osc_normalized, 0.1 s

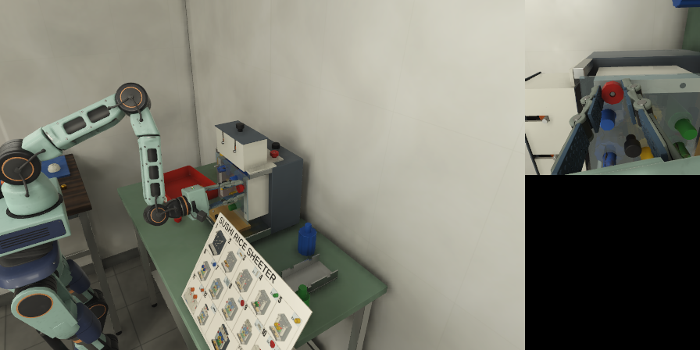R 612 -213 240, 100 1 0, 0 -24 -97, 30. Base. Camera 148 -1110 841, 47 74 -48, 84 -54 0

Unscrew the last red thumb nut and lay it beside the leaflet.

[0.000, 0.000, 0.002, -0.356, -0.002, -0.001, 0.99, 0.000, 0.000, 0.000]
